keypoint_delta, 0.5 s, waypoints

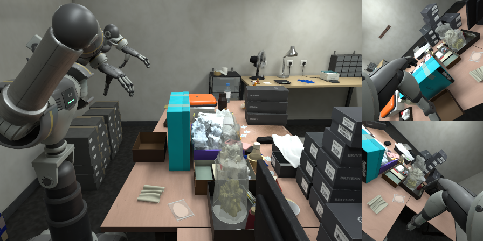R -237 230 884, 0 100 0, 100 0 -2, 81, tips 13 -10 103, 18 89 104, 3 90 105, -11 90 102, -24 88 86. L -238 200 1236, 0 100 0, -100 0 2, 81, tips 12 31 89, 17 -109 90, 3 -111 91, -11 -111 87, -25 -104 71. Camera 773, -1 36 93, 100 2 0

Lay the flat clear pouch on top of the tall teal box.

R500500500 L544538475499500495499500504t500487510i500512509m500515512r500514511l502508508
